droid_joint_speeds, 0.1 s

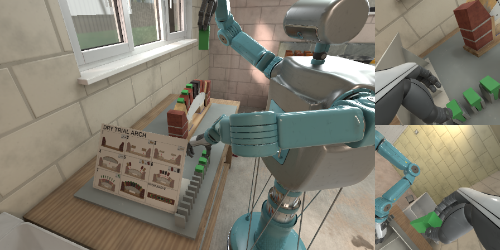R joints 129 44 -65 87 122 -86 -12, 401 -147 672, 23 15 -96, 28 93 22, 25, tips 15 26 125, 21 66 125, 4 67 125. L joints 99 13 -119 110 41 -53 102, 425 -45 172, -7 -14 -99, -93 38 1, 50, tips 15 -15 124, 21 -79 125, 4 -79 125. Torso joints 365. Base. Camera 500 610 709, -3 -86 -50, -100 5 -2

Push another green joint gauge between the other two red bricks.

[0.01, -0.03, 0.00, -0.05, -0.01, -0.01, -0.02, 0.90, 0.000, 0.000, 0.000, 0.000, 0.000, 0.000, 0.000, 0.000, 0.000, -0.27, -0.03, -0.06, -0.15, -0.27, 0.03, 0.05, 0.48, 0.000, 0.000, 0.000, 0.000, 0.000, 0.000, 0.000, 0.000, 0.000, 0.003, 0.000, 0.000, 0.00]
